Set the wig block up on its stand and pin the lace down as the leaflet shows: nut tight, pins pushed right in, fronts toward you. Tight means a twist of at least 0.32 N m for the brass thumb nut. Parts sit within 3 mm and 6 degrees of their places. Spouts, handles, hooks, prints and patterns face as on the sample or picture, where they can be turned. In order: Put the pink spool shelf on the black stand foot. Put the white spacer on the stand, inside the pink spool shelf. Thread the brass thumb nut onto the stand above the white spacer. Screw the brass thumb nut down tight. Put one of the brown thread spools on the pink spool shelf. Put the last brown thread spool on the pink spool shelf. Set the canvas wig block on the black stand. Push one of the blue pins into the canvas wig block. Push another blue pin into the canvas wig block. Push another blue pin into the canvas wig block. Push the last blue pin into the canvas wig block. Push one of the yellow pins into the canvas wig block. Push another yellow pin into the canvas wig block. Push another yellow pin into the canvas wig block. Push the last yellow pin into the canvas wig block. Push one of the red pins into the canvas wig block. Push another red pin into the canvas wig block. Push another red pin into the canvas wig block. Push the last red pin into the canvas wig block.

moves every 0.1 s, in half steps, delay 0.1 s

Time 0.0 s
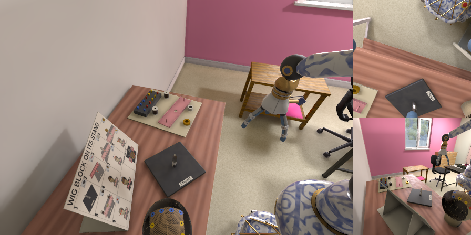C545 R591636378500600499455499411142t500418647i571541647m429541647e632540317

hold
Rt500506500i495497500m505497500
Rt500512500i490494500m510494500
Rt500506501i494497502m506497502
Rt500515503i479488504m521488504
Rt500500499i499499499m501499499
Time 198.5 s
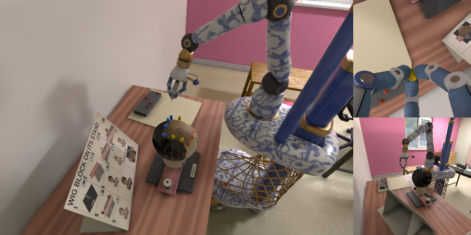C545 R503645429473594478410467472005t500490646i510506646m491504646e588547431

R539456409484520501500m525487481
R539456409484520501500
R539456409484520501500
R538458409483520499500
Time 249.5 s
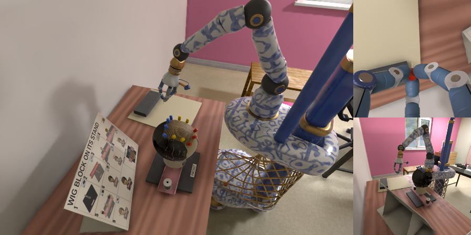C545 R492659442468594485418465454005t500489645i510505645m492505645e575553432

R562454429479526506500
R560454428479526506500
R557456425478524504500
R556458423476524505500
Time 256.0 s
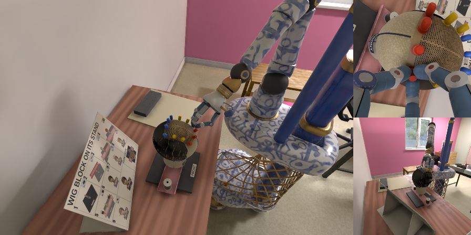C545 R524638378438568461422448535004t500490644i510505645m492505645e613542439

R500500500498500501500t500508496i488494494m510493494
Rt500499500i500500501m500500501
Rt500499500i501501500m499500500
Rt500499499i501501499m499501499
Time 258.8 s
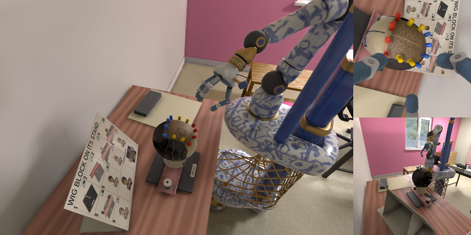C545 R530611382438568460422449535070t500457646i537521646m463521647e644546431

hold
hold
hold
hold
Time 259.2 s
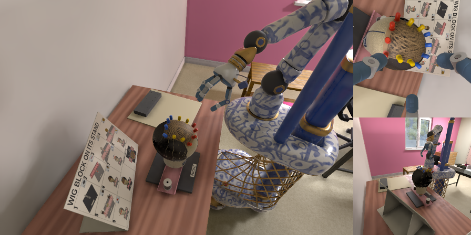C545 R530611382438568460422449535070t500457646i537521646m463521647e644546431

hold
hold
hold
hold
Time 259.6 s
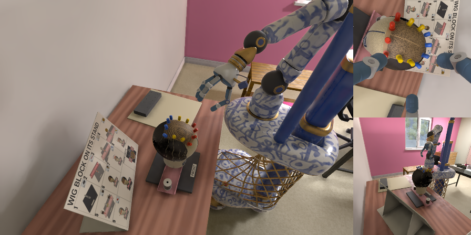C545 R530611382438568460422449535070t500457646i537521646m463521647e644546431

done
